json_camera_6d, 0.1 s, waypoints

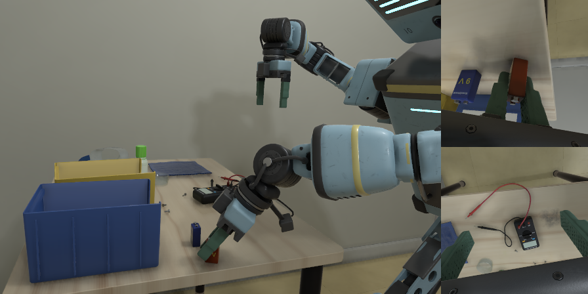R 152 -134 1025, -4 98 18, 45 18 -87, 110. L -26 191 637, -61 76 23, -15 17 -97, 16. Camera 1047, 4 -98 -18
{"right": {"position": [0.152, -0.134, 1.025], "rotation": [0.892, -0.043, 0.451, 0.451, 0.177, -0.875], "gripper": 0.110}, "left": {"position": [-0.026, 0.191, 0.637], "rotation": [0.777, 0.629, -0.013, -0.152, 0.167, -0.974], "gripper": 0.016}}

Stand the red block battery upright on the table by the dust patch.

{"right": {"position": [0.152, -0.134, 1.025], "rotation": [0.892, -0.043, 0.451, 0.451, 0.177, -0.875], "gripper": 0.110}, "left": {"position": [-0.026, 0.186, 0.635], "rotation": [0.777, 0.629, -0.012, -0.151, 0.167, -0.974], "gripper": 0.000}}
